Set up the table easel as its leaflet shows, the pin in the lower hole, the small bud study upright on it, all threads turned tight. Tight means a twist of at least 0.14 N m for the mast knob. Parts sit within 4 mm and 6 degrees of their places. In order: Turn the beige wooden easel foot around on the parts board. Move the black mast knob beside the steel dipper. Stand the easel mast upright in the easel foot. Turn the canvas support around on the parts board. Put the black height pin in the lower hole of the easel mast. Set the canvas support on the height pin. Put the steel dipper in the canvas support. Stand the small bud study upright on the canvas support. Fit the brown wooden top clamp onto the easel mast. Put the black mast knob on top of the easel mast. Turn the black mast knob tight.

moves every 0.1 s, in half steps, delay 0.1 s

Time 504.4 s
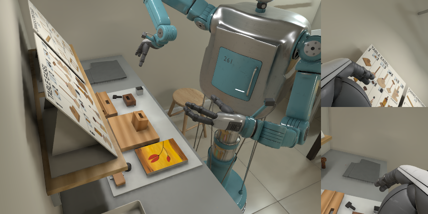C537 R479640536454588491482500598096t515488623i521606624m504606625e490561571 L535612409438491578577512562096t515512623i521394624m504394625e631655429

hold
B499500494
B496499479
B493498462
B491497449
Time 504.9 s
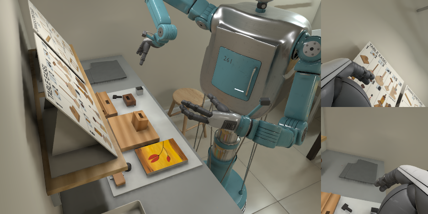C537 R481640542454588493486500599096t515488623i521606624m504606625e492561575 L531612413442491581580512559096t515512623i521394624m504394625e629655429

B490497444
B491497447
B493498459
B496499477
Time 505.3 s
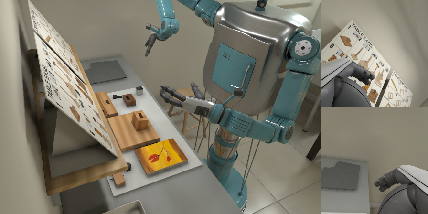C537 R489640567453588501502500600096t515488623i521606624m504606625e505561596 L518612431456491589588512545096t515512623i521394624m504394625e617655431

hold
hold
hold
hold
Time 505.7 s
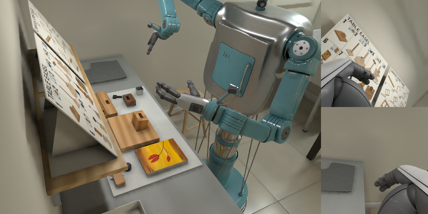C537 R491640570453588502504500600096t515488623i521606624m504606625e509561601 L516612433458491590589512543096t515512623i521394624m504394625e614655431

hold
hold
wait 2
R502502500500500498500
R506506503497502494500
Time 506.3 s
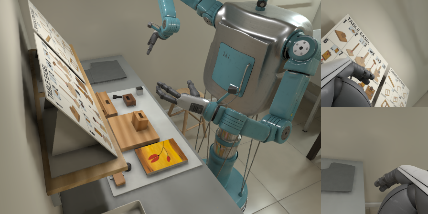C537 R491640570453588502504500600096t515488623i521606624m504606625e509561601 L516612433458491590589512543096t515512623i521394624m504394625e614655431

R514510503495504489500e507498513
R522516502492506483500e509496511
R530520499488508477500e511498515
R539526496483510470500e514500525
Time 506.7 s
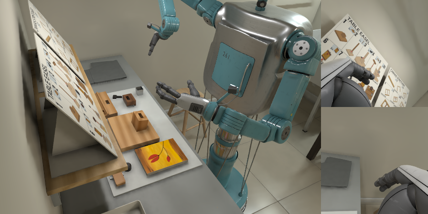C537 R494643570460592500507503600096t515488623i521606624m504606625e510561603 L516612434458491590589512543096t515512623i521394624m504394625e614655431

R545528490477510466500e517504530
R554528481469512461500e521506534
R559524467462514458500e523510536
R561518449454516456500e523514536
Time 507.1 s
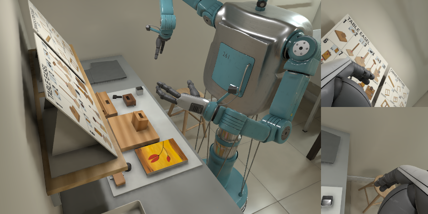C537 R504649568483598486517516597096t515488623i521606624m504606625e513562608 L516612433458491590589512543096t515512623i521394624m504394625e614655431

R561508431446518457500e525518538
R556496415437520460500e526524543
R545478400427522461500e526530541
R529460386421524465500e523536538
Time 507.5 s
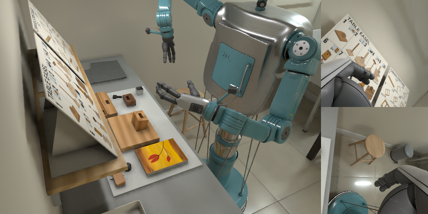C537 R518650552509587451538543582096t515488623i521606624m504606625e518566616 L516612433458491590589512543096t515512623i521394624m504394625e614655431

R507438380416530472500e523542536
R483418380412536478500e521548532
R458402386411542482500e516552528
R433394401415548486500e510556521
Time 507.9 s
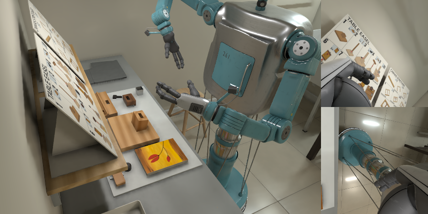C537 R521636526508541409564568536096t515488623i521606624m504606625e523574624 L516612433458491590589512543096t515512623i521394624m504394625e614655431

R409394421421556489500e505560513
R389402444431562490500
R377418465443564487500
R373444480457566484500
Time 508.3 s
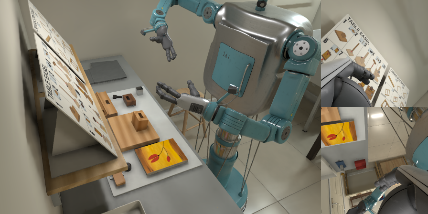C537 R501612509471487405571563469096t515488623i521606624m504606625e524586627 L516612433458491590589512543096t515512623i521394624m504394625e614655431

R378476491472564481500
R390506496488560477500
R408532494503552472500e469540469
R423558489517548465500
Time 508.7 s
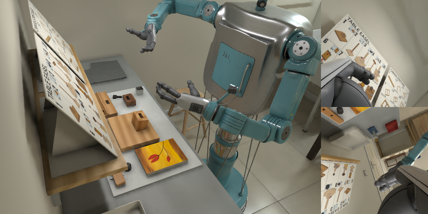C537 R476605507432475431555544429096t515488623i521606624m504606625e520597624 L516612433458491590589512543096t515512623i521394624m504394625e614655431

R447592483534538459500
R478596482544522460500
R495588489546512460500
R506582499550506456500e462498452
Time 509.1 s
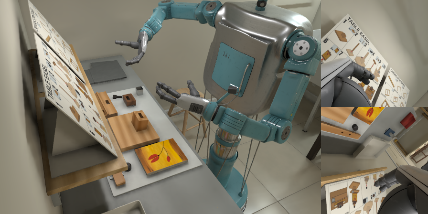C537 R464621505414506450547547425096t515488623i521606624m504606625e512603615 L516612433458491590589512543096t515512623i521394624m504394625e614655431

R515572507552502457500e462486450
R525558514552498457500e466480455
R534542521550494456500e470474457
R544526524550490460500e472468457
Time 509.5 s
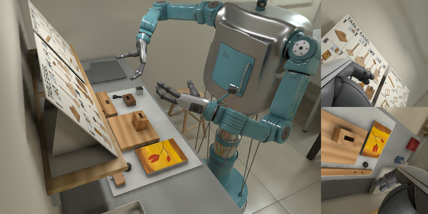C537 R467638506421548462561556444096t515488623i521606624m504606625e505601605 L516612433458491590589512543096t515512623i521394624m504394625e614655431

R550510527548486462500e476468460
R550498529544482464500e479468462
R547488530539480467500e483466464
R543478530535480471500e487468469
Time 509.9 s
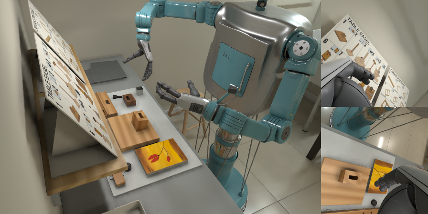C537 R478642512442578477580552471096t515488623i521606624m504606625e500594596 L516612433458491590589512543096t515512623i521394624m504394625e614655431

R539472530531482473500e490468475
R534470527526484476500e492468477
R528470525522484480500e494472479
R524472520518486482500e495478484
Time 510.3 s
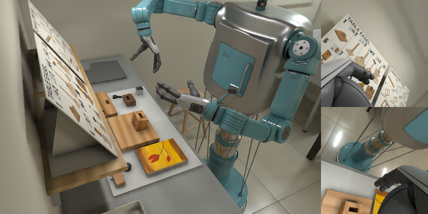C537 R487638519460591489592539494096t515488623i521606624m504606625e498587591 L516612434458491590589512543096t515512623i521394624m504394625e614655431

R519476516515490485500e495482486
R513480511511492489500e499484486
R509486509507494493500e501486494
Re500494498
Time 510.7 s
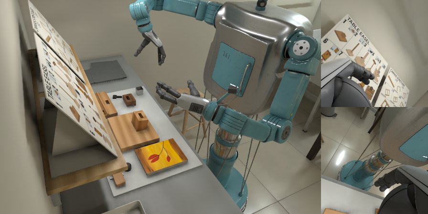C537 R491632523471596497596529506096t515488623i521606624m504606625e497583588 L516612433458491590589512543096t515512623i521394624m504394625e614655431

R502498502
R500500500502500500500
R500500500
R500500500500500500500
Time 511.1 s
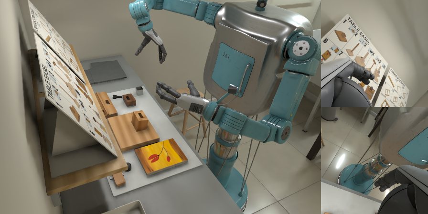C537 R492631524473596498596528508096t515488623i521606624m504606625e497582587 L516612434458491590589512543096t515512623i521394624m504394625e614655431

L500500502498500500500
L497502510490500501500
L494504524474500504500e503492484
L490510541453498506500e509484469
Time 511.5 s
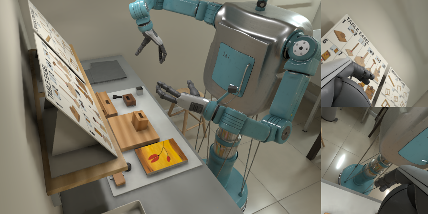C537 R492631524473596498596527508096t515488623i521606624m504606625e497582587 L516612434458493590589514543096t515512623i521394624m504394625e614655431

L491520557433500508500e512476457
L496532568419502513500e515470449
L504544571408506518500e519466444
L512556565404510521500e523460442
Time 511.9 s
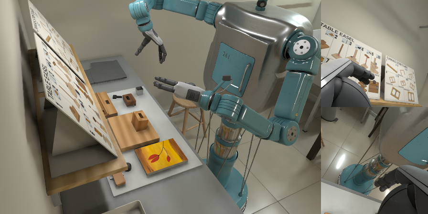C537 R492631524473596498596527508096t515488623i521606624m504606625e497582587 L514618445457531585588536531096t515512623i521394624m504394625e616650422

L523564558405514523500e527458444
L532566547413518524500e531458451
L537560536426520523500e530460457
L534550525440518519500e525464464
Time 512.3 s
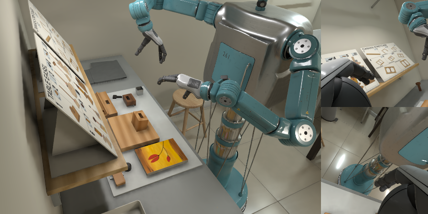C537 R492631524473596498596527508096t515488623i521606624m504606625e497582587 L518633457454573551581558490096t515512623i521394624m504394625e622642411

L528540519457514514500e519472474
L521526512473510508500e512482483
L510512505488506503500
L502502500
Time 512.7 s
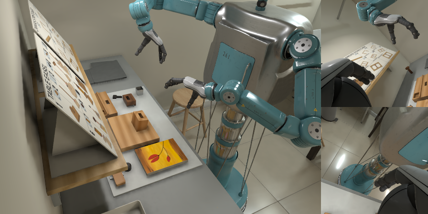C537 R492631524473596498596527508096t515488623i521606624m504606625e497582587 L524642460450582529572558461096t515512623i521394624m504394625e627636405

hold
hold
R500502500
R500508500e496524498 L500508500e500508500
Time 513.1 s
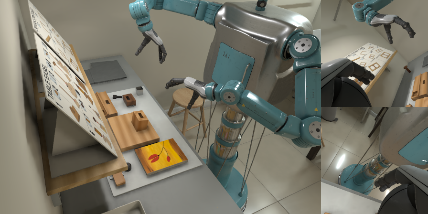C537 R492631524473596498596528508096t515488623i521606624m504606625e497582587 L524642460450582528571557459096t515512623i521394624m504394625e627636405

R500520500e494550497 L500520500e500522500
R498534500e492568495 L500534500e498536498
R498544500e492574495 L498542500e496544498
R500552500e492578495 L498552500e498548498
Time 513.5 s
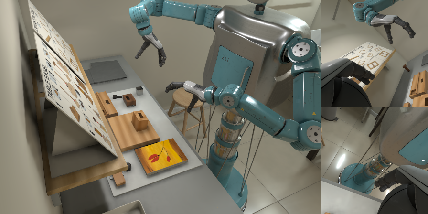C537 R492637524473596498596527508096t515488623i521606624m504606625e496591587 L524647460450582529571557459096t515512623i521394624m504394625e627640405

R500552500e492574495 L500552500e500548498
R500550500e492568495 L500550500e500548498
R498546500e494562495 L500546500e498546498
R500544500e494558495 L500544500e498544496
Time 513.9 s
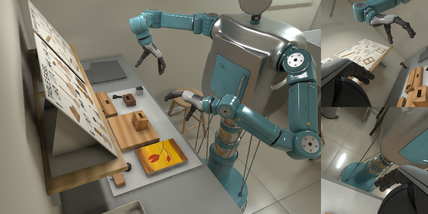C537 R492648524473596498596528508096t515488623i521606624m504606625e495607586 L524658460450582529571557460096t515512623i521394624m504394625e626650404

R500540500e492554495 L500540500e496544496
R500540500e492556495 L500540500e496546496
R500542500e492558495 L500542498e496546496
R500546500e492560495 L500546498e496548496
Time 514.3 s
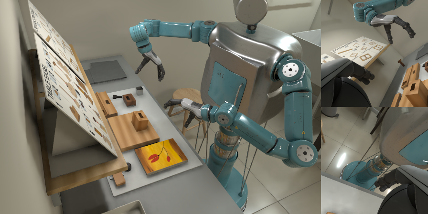C537 R492657524473596498596527507096t515488623i521606624m504606625e493619586 L524667460450582529571557460096t515512623i521394624m504394625e626660404

R500544500e492558495 L500544500e496548496
R500542500e492558495 L500542500e494548495
R500544500e492560495 L500544500e494548495
R500546500e493564493 L500546500e496550496
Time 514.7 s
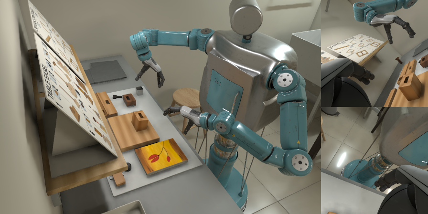C537 R492666524473596498596528508096t515488623i521606624m504606625e492632585 L524677460450582529571557460096t515512623i521394624m504394625e625670403

R500544500e493562493 L500542500e496548496
R502538500e491558493 L500536502e492546495
R502526500e491552491 L500526502e491542493
Re493538491 L500512500e492524495
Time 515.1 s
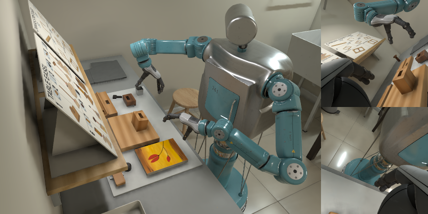C537 R492675524473596498596528507096t515488623i521606624m504606625e490645584 L524686460450582529571557460096t515512623i521394624m504394625e624681402

hold
L502500500
hold
R500504500
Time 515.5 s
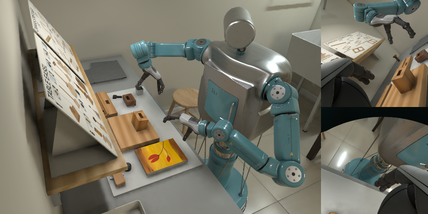C537 R492675524472596498596528507096t515488623i521606624m504606625e489649583 L524686460450582529571557459096t515512623i521394624m504394625e623684401

hold
R497506492500496500500t500505501i500495501m500494500
R490516475500490500500t500511501i500489501m500489500e492496477
R482528454500482500500t500507502i500495501m500496500e487490463
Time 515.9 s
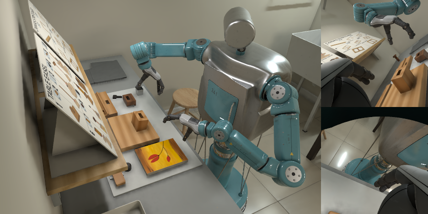C537 R492676523473596497596527510096t515491624i521603625m504603625e489650582 L524686460450582529571557459096t515512623i521394624m504394625e624684401

R474536435500474500500t500519503i500488502m500493500e483480444
R471540427500470500500t500503500i500497500m500497500e482472434
R471542427500470502500t500509501i500493501m500496500e486470434
R474538435500472502500t501521499i499486500m500492500e491472441
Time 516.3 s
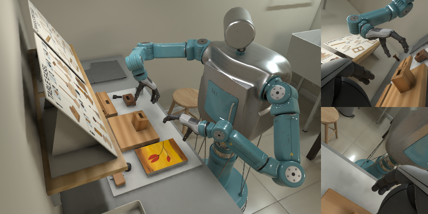C537 R486684509474596493592527527075t515504626i521592626m504596625e486646571 L524686460450582529571557460096t515512623i521394624m504394625e624684401

R481530450500478502500t500496499i500502499m500499500e495476449
R489518469498488502500t500503500i500498500m500496500e497484470
R495508487t499485498i501510499m500503500
R498502498
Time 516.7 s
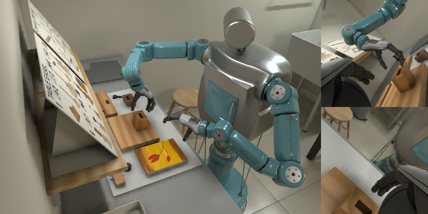C537 R483690500474596489588528539067t515508626i521589626m504592625e485641560 L524686460450582529571557460096t515512623i521394624m504394625e624684401

R500500500500500500500i500505499
Rt500496499 L500500500
hold
R500510502t501505500i500496500m500495500
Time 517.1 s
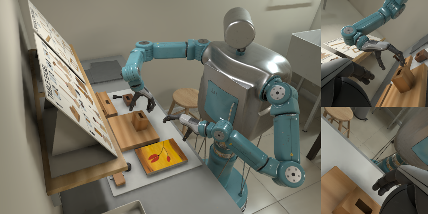C537 R483690499474596489588528539079t515500624i521594626m504594625e485641560 L524686460450582529571557460096t515512623i521394624m504394625e623684401

R500526502
R500540500t500506500i500496500m500495500
R498546500t500505500i500496500m500495500
R500546500t500505500i500496500m500495500
